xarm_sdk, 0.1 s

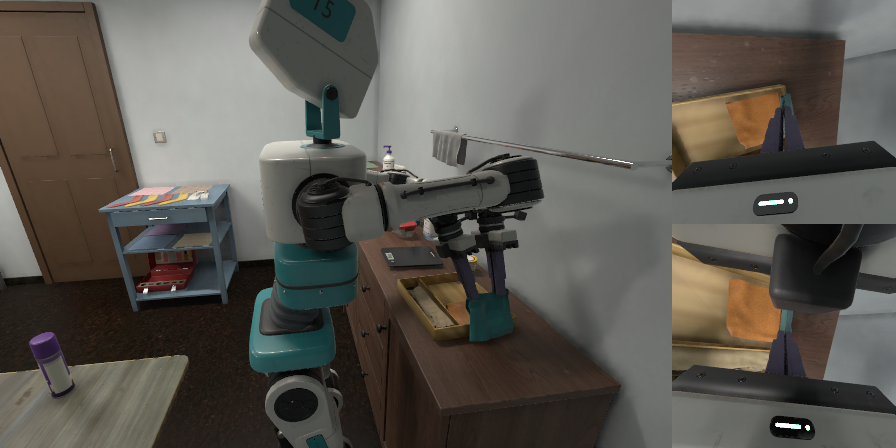R 454 -55 111, 30 -31 -90, 5 -94 34, 2. L 536 -49 110, 6 -34 -94, 6 -94 34, 5. Base. Camera -10 -725 588, 14 93 -35, 99 -15 -2
right.set_servo_cartesian([453.6, -55.2, 111.0, 159.3, -15.4, 9.0])
right.set_gripper_position(14)
left.set_servo_cartesian([535.9, -49.2, 110.1, 160.2, -2.1, 4.2])
left.set_gripper_position(31)
base.move(0.0, 0.0, 0.0)

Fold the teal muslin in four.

right.set_servo_cartesian([452.3, -41.1, 100.0, 159.4, -14.9, 8.5])
right.set_gripper_position(0)
left.set_servo_cartesian([534.6, -35.2, 99.1, 160.2, -1.6, 3.7])
left.set_gripper_position(40)
